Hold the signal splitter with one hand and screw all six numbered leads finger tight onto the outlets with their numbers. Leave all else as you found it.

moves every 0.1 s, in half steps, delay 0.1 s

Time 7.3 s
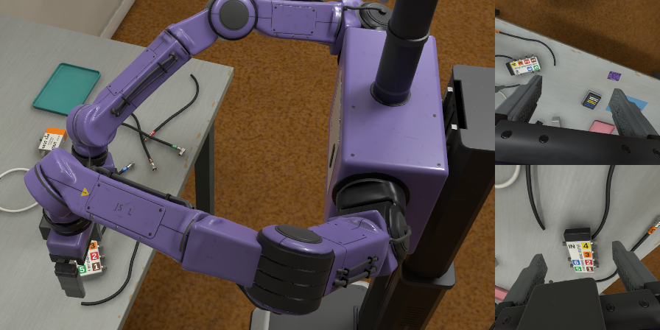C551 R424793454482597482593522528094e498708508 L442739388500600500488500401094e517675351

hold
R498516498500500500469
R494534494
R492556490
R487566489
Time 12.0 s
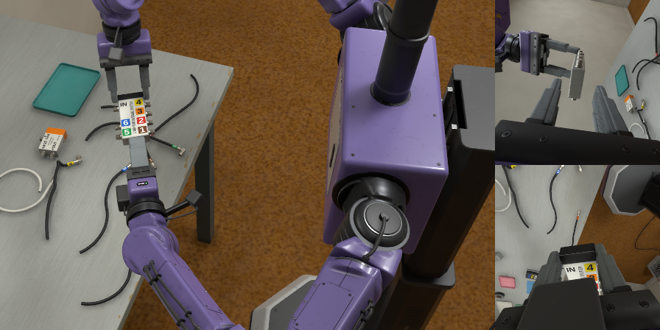C551 R451738481502598480598502519049e520674538 L457738450481500598500600500044e517719330

R502496502502500506500 L485500577500498498500
L486498581
L487498573
L490500552
L494500534
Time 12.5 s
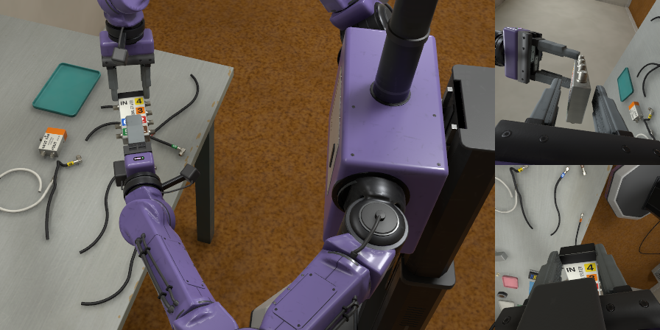C551 R451737482498598482598505519049e521672538 L454738464481500598500600500044e506721339

R502496498
L500498506
hold
hold
hold
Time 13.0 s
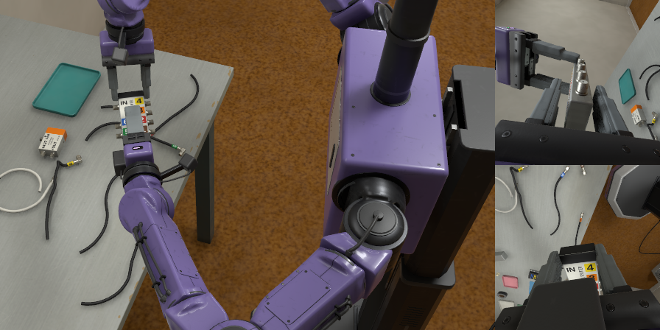C551 R451737482498598482598505519049e521672538 L454738469480500598500600500044e503722342

L500500500500500500460
L500500500500500500460
L500500500500500500470
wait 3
R500500500502500500510
R500498500
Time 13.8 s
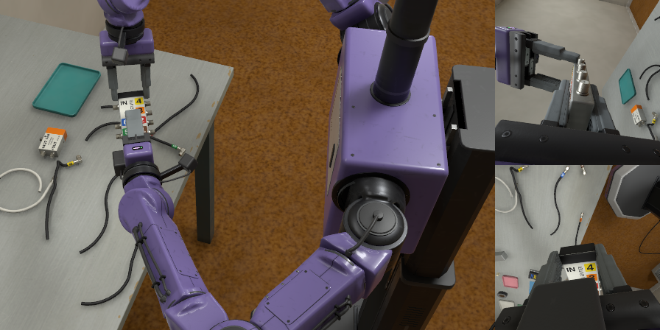C551 R451737482498598482598505519049e521672538 L454738469480500598500600500024e503722342

Re498504504
hold
R502494502
R502482504
R509470514500496500500
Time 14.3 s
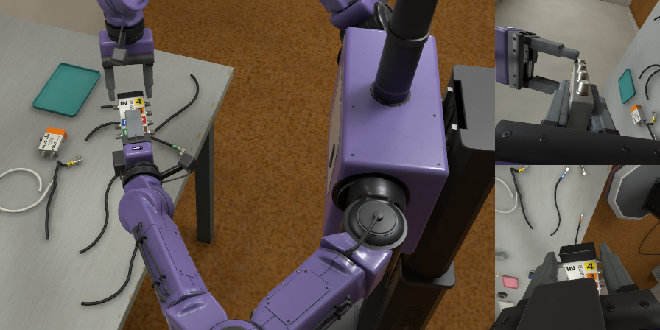C551 R451736482498599483598505519059e521672538 L453738469480500598501600500024e503722342

R521464529500492500500 L502498500
R542470554500484496500 L502498498
R564482583500474494500e549502576 L502498496
R570506595498466492500e548518586 L499500484
R560532591498462490500e534532581 L496500466
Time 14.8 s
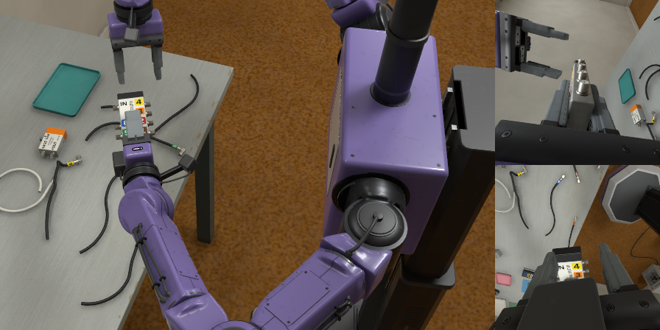C551 R457730490501599483596504527059e527671545 L454738468480500598501600500024e503722342

R535568571498460490500e505544558 L494500446502502502500
R506600542497458488500e471554531 L491498430
R489628523498458490500e451564516 L489500434
R485642519496460490500e446570510 L492502452
R491646526494460490500e450576512 L495502474
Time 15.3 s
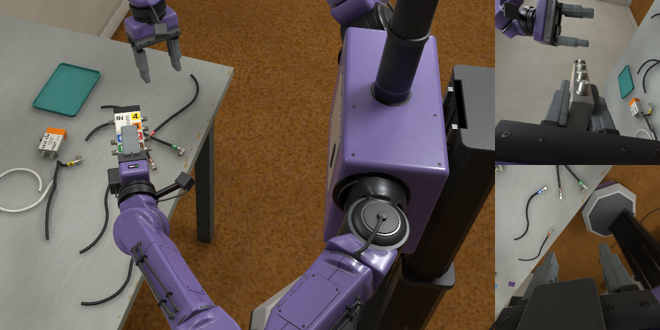C551 R463746504513598482584498554059e527680557 L452738457481499598499600501024e509719336

R496648542492460490500e459580514
R498646550492460492500e463584514
R496644554492460492500e466586511
R498640548490462492500e468586505
R506636536490464492500e470586499 L500498498500500500500
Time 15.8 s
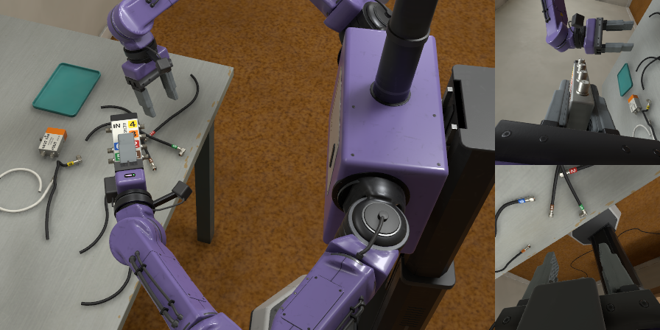C551 R462778512526595483563497577059e517698560 L452738454481500598500600500024e511719335

R511620522490468494500
R514590507494476496500 L502498500
R510556502496486498500
R506526498
hold
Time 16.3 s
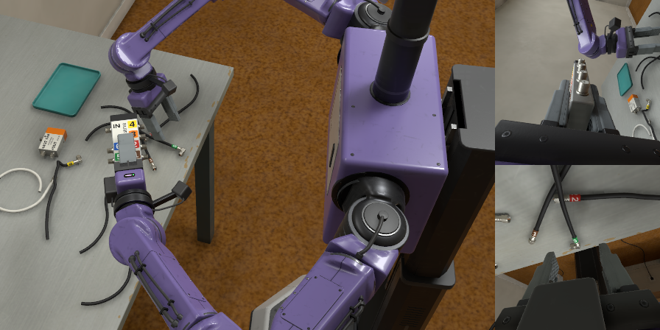C551 R463801517534592483545499589059e512712558 L452738454481500598500600500024e511719335

hold
hold
R508514494500496502460
R513530487502492504460
R521546485502492504460
R521550485502492504490
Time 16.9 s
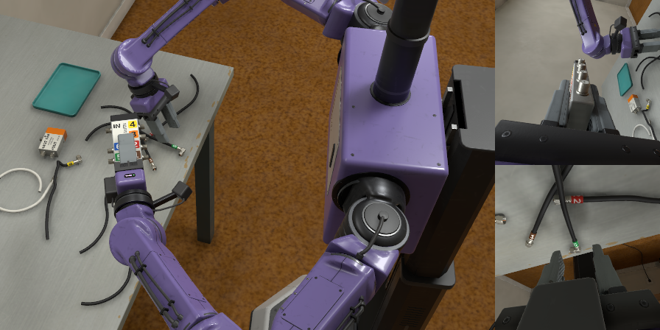C551 R465805516534593484542500591027e512713558 L452738454481500598500600500024e511719335

R520544489
R514532493
R508518498
R504508498
Re502508504
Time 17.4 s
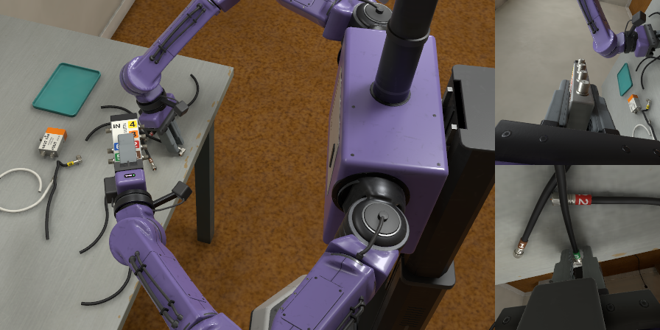C551 R468813514533593486539500592017e511716557 L452738454481500598500600500024e511719335

R500500500
hold
hold
R500500500500500500483
hold
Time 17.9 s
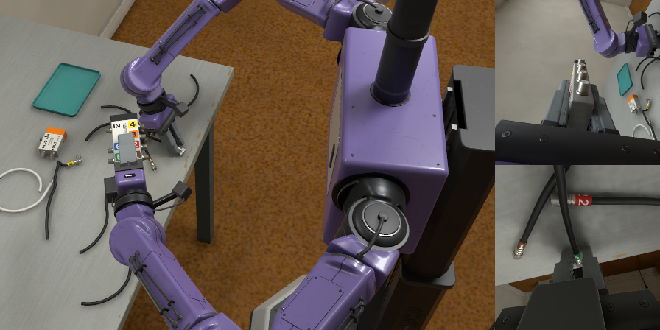C551 R468813514533593486539500592017e511717558 L452738454481500598500600500024e511719335

hold
hold
hold
R500498500
R500496500
R500486500
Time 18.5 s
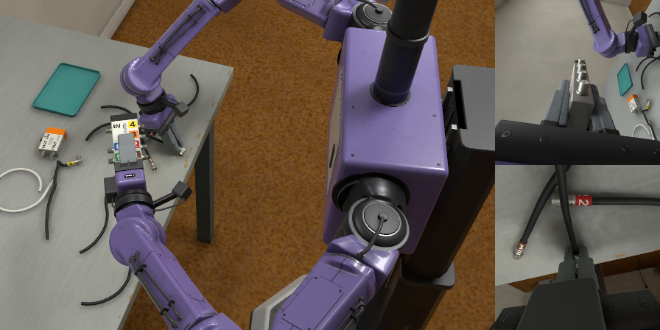C551 R468813514533593486539500592007e511717558 L452738454481500598500600500024e511719335

R500472500
R500446500
R502424500498500500500
R500402498494494502500e525454521
R500392498488486505500e531458527
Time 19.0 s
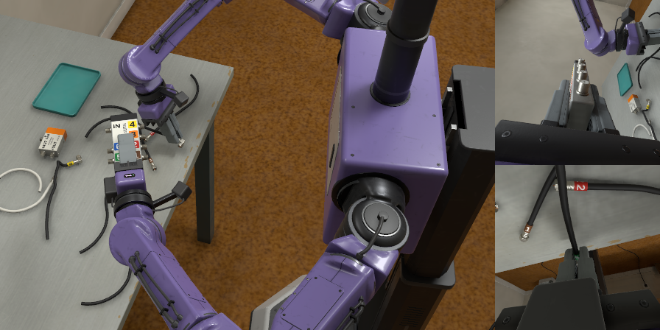C551 R468803514532594486539500592007e513712559 L452738454481500598500600500024e511719335

R496388494476466511500e537468532
R492390492463448520500e542482538
R487392489449430530500e546500544
R485394489444420537500e546510544
R485394487442414545500e544516540 L500498504498500508500
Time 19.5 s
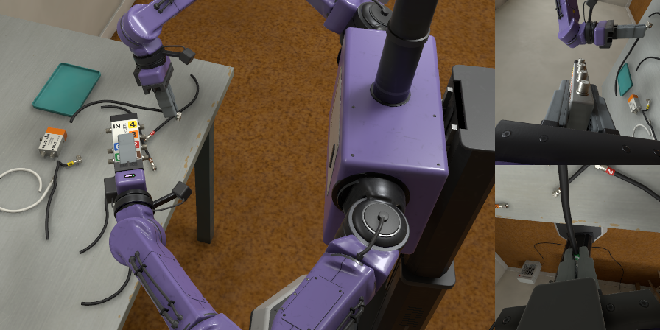C551 R466779512526593473505527596007e521706567 L452738454481500598500600500024e511719335

R485394487442414551500 L500498506497500518500
R485394487442416555500 L503498512494500534500
R485394487445418559500 L503498516490500550500
R483394487449420564500 L503498522487500565500
R483394487451424570500 L503498524487498571500
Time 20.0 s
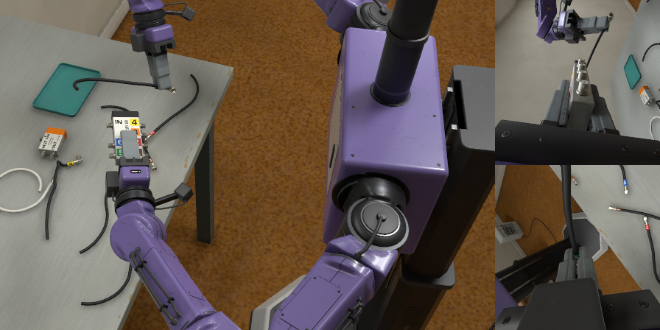C551 R463756509517584448435549558007e529709574 L452738456481500598477597496024e510720335

R485392485451428574500e519522515 L503498524487500575500
R489390482453430578500 L505500524487500575500
R493392480456434584500 L505498526485500575500
R495392476458438588500 L505500526485500575500
R499396470460442590500 L503498524485500575500
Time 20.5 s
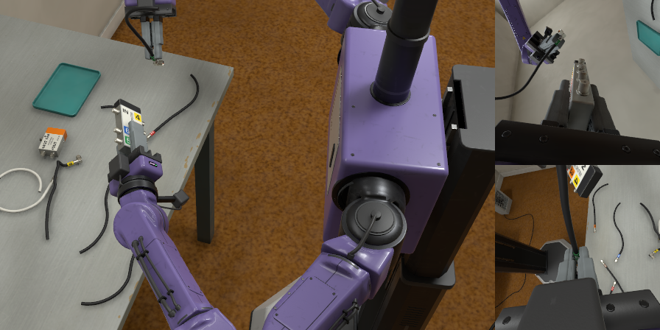C551 R460732505506568427400508500007e533712577 L453738462481500598429569486024e508724337

R502402462462446594500 L503500524487500575500
R506424446464450596500e502528504 L503498524487498575500
R507446430466454600500e498538502 L503498524487500573500
R504470412466460602500e492548498 L505498520489500563500e492514508
R500484402469464605500e486554493 L503500516490500548500e492512510
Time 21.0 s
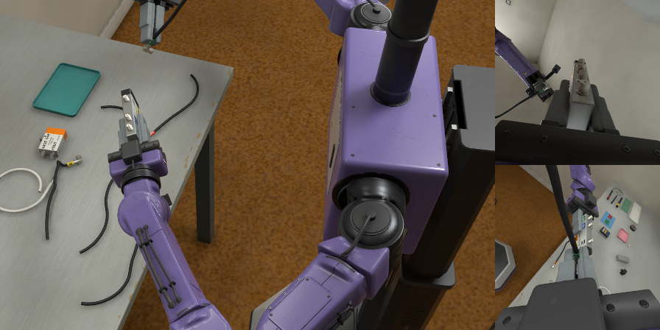C551 R461715494498546411427438470007e534717578 L453738467481500598403518481024e505729340

R495494394471470605500 L502500510495500530500e496510506
R495496390472476601500 Le498504502
R495500386476484583500
R495500388483490563500
R496502406490496538500
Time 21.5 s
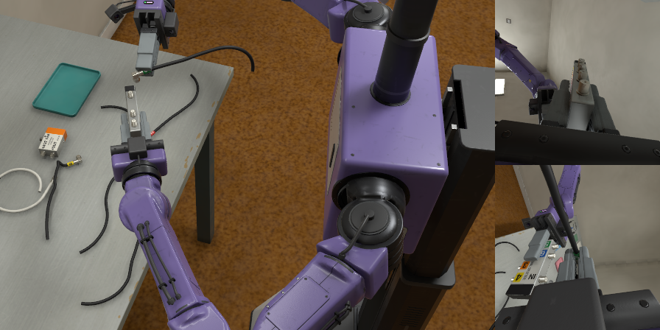C551 R460713471492522403494402479007e528729574 L454738469481500598402500481024e504731341

R499504430
R500504460
R501502482
hold
hold
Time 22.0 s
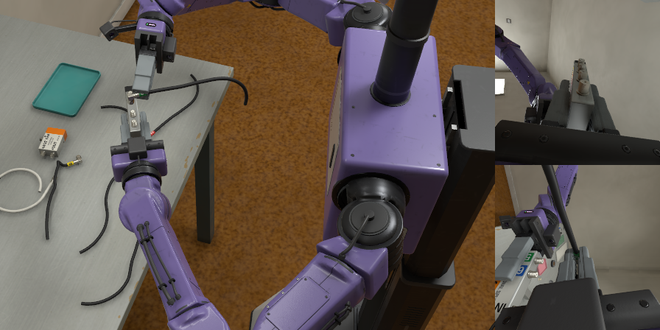C551 R460714460490517402506402482007e522732569 L454738469481500598402500481024e504730341

hold
R500510498
R500520498
R500530498500498498500
R500534498
R500534498
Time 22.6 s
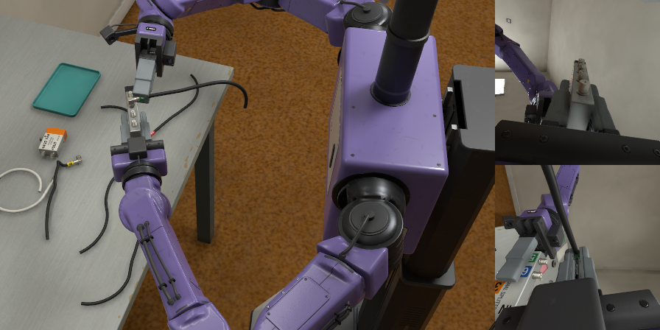C551 R460716459491517402506402482007e522733569 L454738469481500598402501481024e504730341

R500530498
R500520500
hold
hold
hold
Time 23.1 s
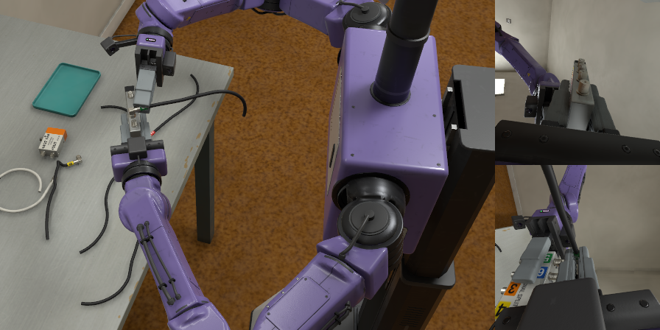C551 R460722459491517402506402482007e523736569 L454738469481500598402501481024e504730341

hold
R502504500498500500500
R504508502
R504512502496500500500
R504514500
R502516500
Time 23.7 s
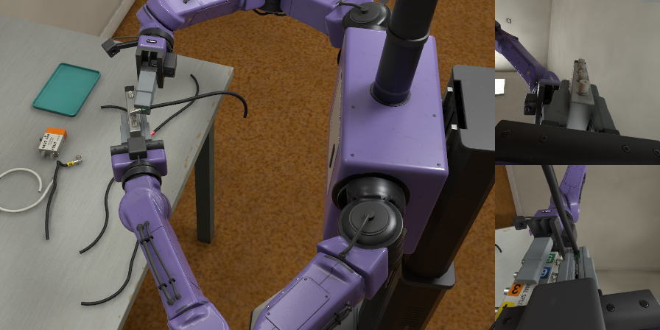C551 R460723459491516402506402483007e524737569 L454738469481500598402501481024e504730341

R500514500
R500510500
L500498500
hold
hold
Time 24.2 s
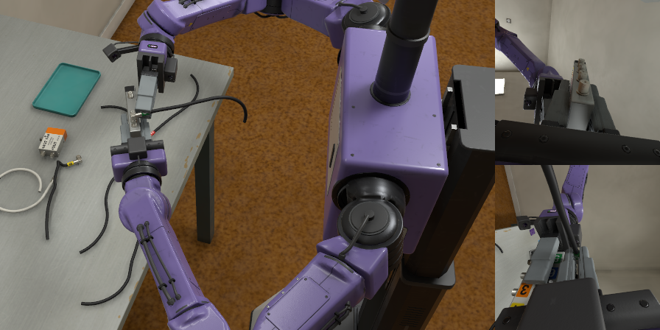C551 R460726459491515402506401484008e524738569 L454738469481500598402500481024e504731341

hold
R502500500500500500510
R502500500500500500509
R500500500
hold
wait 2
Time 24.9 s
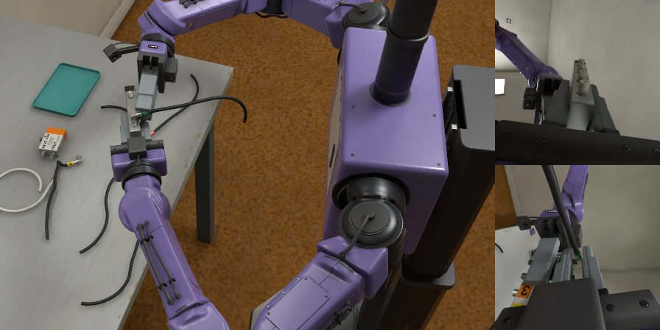C551 R460726459491515402506401484017e524738569 L454738469481500598402500481024e504730341

R502498504
R503496512
R503494526502502498500
R504492538502504494500
R500490538507514474500
R495488528514526449500e517450523
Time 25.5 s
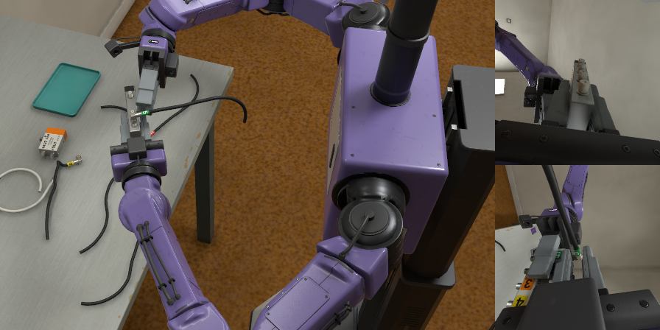C551 R460725463490516402504401483017e526737571 L453738469481500598402500481024e504730341

R489488515521540425500e507420518
R486490507526550407500
R486490503527556397500
R488492505529560393500
R490492506529560391500
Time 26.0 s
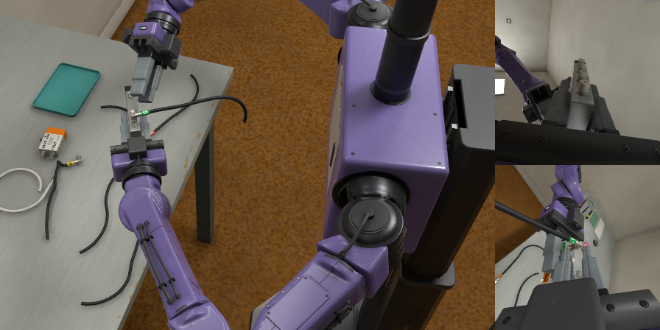C551 R458723467479540411447419477017e527720574 L454738469481500598402500481024e504730341

R494490506529560393500e468396449
R498488504528562399500e469408443
R502488498528564409500
R508488490527576431500
R515490481530588455500
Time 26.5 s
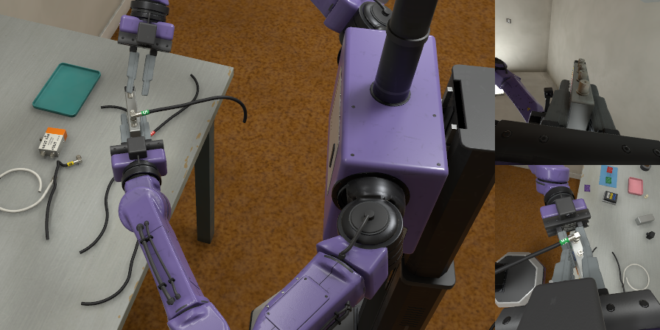C551 R457721467487572432401485503017e521698564 L453738469481500598402501481024e504730341

R517492473535598470500
R515494471537604474500e526378405
R507496470535606472500e519388379
R499496472531604469500e512410365
R493496478523590471500e506436376
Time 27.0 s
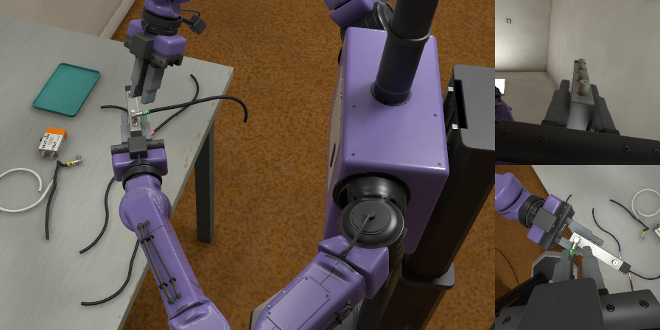C551 R460720462473591467427503568017e525673547 L454738469481500598402500481024e504730341

R495496484515570477500e502464400
R498496492509542488500
hold
hold
hold
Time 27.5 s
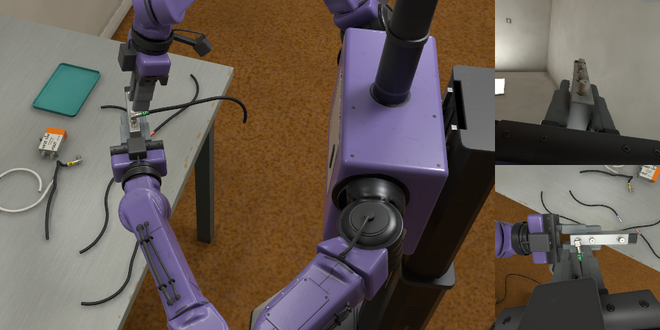C551 R458719459478597491467501594017e526664527 L454738469481500598402500481024e504730341

hold
R500506500496498508500
R500514500493496514500
R500524502491494520500
R498528502491492520500
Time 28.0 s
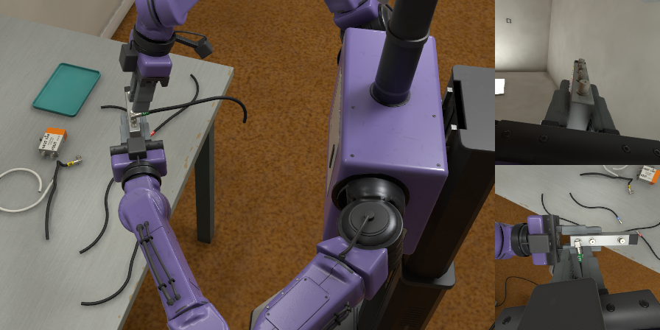C551 R458720459474596490466501594017e527664529 L453738469481500598402501481024e504730341

R498532500495492514500 L500498502500500502500
R496532498496486510500 L500498500498500504500
R498524500499466512500 L500500498499500512500
R502516504499440520500e487538569 L500500498497500518500
R506506508501420528500e486552587 L502500502495500524500
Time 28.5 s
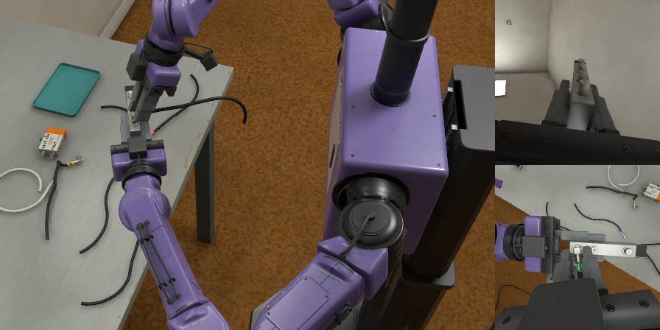C551 R458727459465592482456501590017e528665535 L453738469481500598402498481024e504730341

R506504510505410532500e484564587 L502498504495500528500
R504502508507412530500 L500498504495500528500
R502504500511422528500 L500498500495500524500
R498506490509448518500 L500498498497500516500
R493508482508474508500
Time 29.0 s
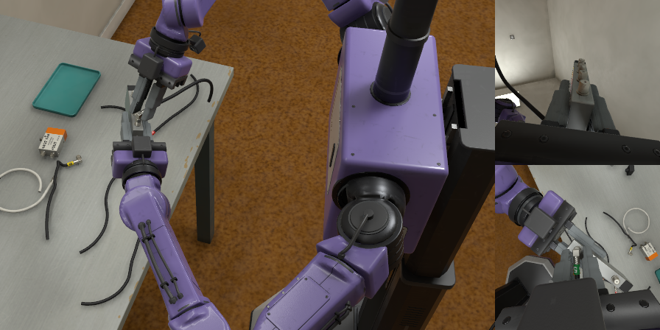C551 R459728460464585462413484547017e524677551 L454738469481500598404478482024e504732341

R491508480506492502500
R493506482
R496504490
L500500500
hold
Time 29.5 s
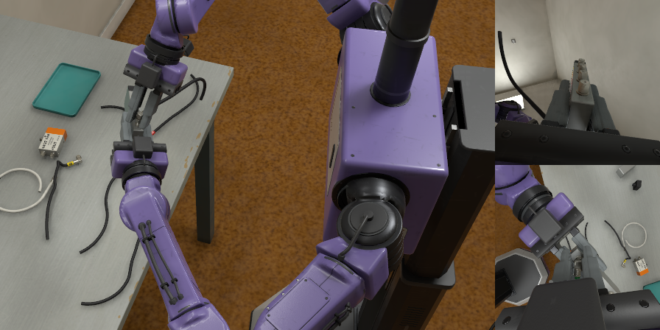C551 R457729457465586462409479536017e521679548 L454738469481500598405474482024e504732341

hold
R498498502492536496483
R496498504484572495500e531450475
R496496504476596493500
R498496506474604495500
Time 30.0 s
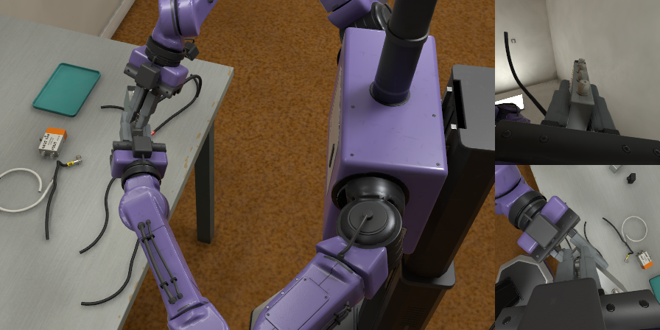C551 R456729457460585465417483553010e523675547 L453738469481501598405475482024e504732342

R498496506474604495500e551424424
R498498508476598495500
R498498506484570495500
L498500500500498500500
hold
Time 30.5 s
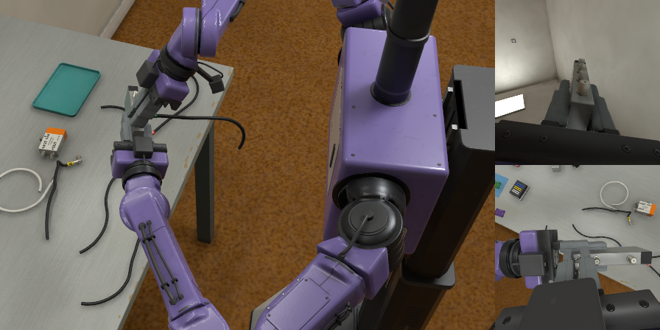C551 R456729458445582486476500597010e534660530 L454738469481500598405474482024e504732341

L500500502
hold
hold
hold
R502498500
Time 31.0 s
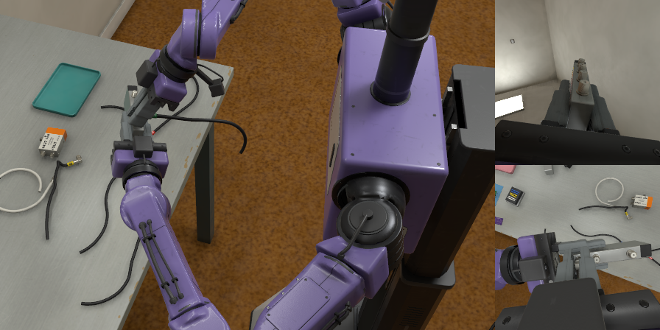C551 R456729458445582487478500598010e534660530 L454738469480500598405474481024e504732341

R502498500
hold
hold
hold
R504498496510458504510
R506498494520418505507e462554580
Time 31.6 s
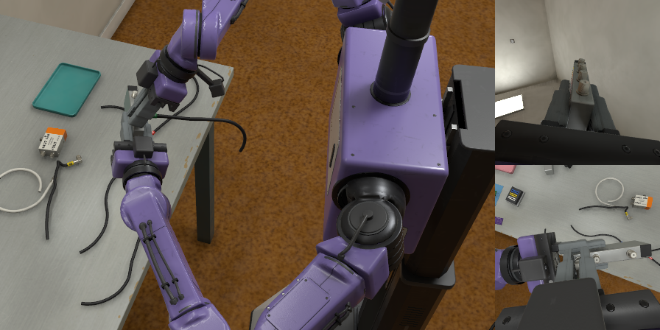C551 R456729458445582487477500597010e534660530 L454738469480500598405474481024e504732341

R506498494528388507500
R506498498530380507500
R506500498530378507500e443590565 L498500502
R506502496530378507500
R508504496530378507500
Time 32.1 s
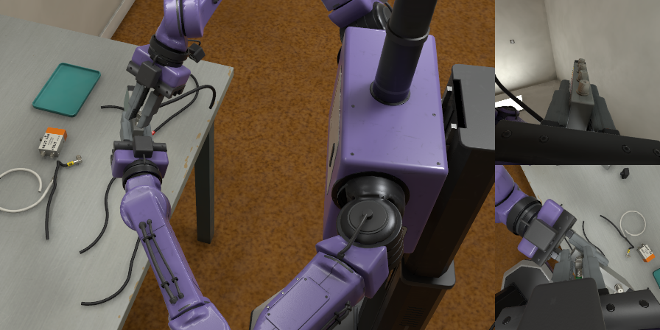C551 R457729457462586464413481546017e524674546 L453738469480501598405474481024e504732341

R508502498530378509500e448566496
R508502502530376509500e449558478
R508502502530376509500e450546460
R508504502530376507500e454532446
R506502502530378507500e459522436
